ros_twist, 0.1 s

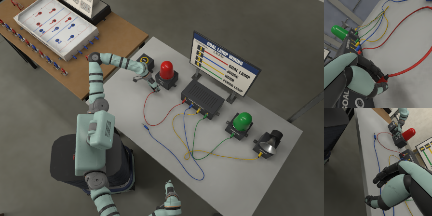R 519 -297 142, 4 1 -100, 0 100 1, 28, tips 13 19 104, 18 60 105, 4 60 106. L 495 384 47, 11 -4 -99, -71 70 -10, 9, tips 13 -30 103, 17 -52 105, 4 -52 105. Base. Camera 503 -423 1526, 2 41 -91, 99 -10 -3

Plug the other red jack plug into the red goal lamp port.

right_twist: {linear: {x: 0.000, y: 0.000, z: 0.000}, angular: {x: 0.00, y: 0.00, z: 0.00}}
right_gripper: {position: 0.028}
right_thumb: {thumb_x: 0.000, thumb_y: 0.000, thumb_z: 0.000}
right_index: {index_x: 0.000, index_y: 0.000, index_z: 0.000}
right_middle: {middle_x: 0.000, middle_y: 0.000, middle_z: 0.000}
left_twist: {linear: {x: 0.000, y: 0.000, z: 0.000}, angular: {x: 0.00, y: 0.00, z: 0.00}}
left_gripper: {position: 0.000}
left_thumb: {thumb_x: 0.000, thumb_y: 0.000, thumb_z: 0.000}
left_index: {index_x: 0.000, index_y: 0.000, index_z: 0.000}
left_middle: {middle_x: 0.000, middle_y: 0.000, middle_z: 0.000}
cmd_vel: {linear: {x: 0.000, y: 0.000}, angular: {z: 0.00}}
